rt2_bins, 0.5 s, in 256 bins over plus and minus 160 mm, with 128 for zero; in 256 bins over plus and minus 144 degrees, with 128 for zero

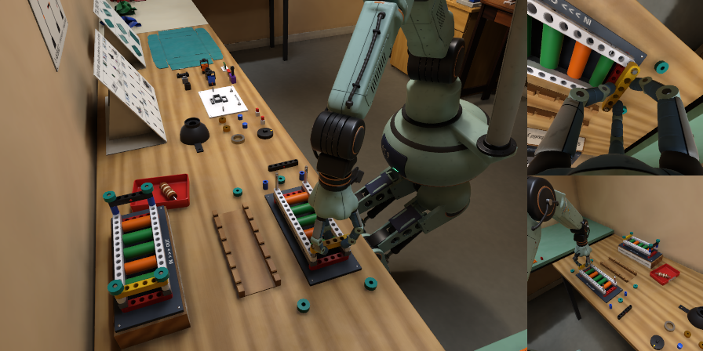R 397 361 74, -1 7 -100, -7 99 7, 29, tips 0 -8 146, 23 18 147, -23 19 147. Base. Camera 647 838 683, -17 -75 -64, -97 25 -3

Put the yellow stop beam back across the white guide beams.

0 128 128 120 128 128 128 230 128 128 128 128 128 128 128 128 128 128 128 128
